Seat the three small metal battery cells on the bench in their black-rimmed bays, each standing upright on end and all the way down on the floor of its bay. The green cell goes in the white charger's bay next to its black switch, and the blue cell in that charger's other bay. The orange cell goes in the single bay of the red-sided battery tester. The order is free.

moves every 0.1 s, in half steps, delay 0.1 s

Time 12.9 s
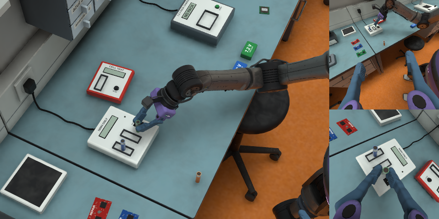C557 R486820444438576481470500595012e589810483 L571775348456555571577483561100e645790265

R475510492
R477512492
R486514495
R496516498
R500516500
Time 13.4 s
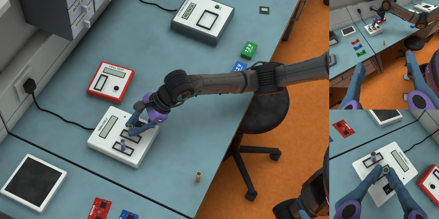C557 R481823442438576481470500595012e585809480 L571775348456555571577483561100e645790265

R500514500
R500508500
hold
hold
R500500500500500500524
hold
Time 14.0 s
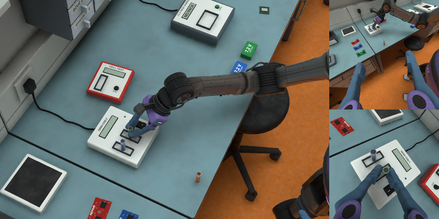C557 R481825442438576481470500595012e586810480 L571775348456555571577483561100e645790265

hold
hold
hold
hold
R506492502
R518478505
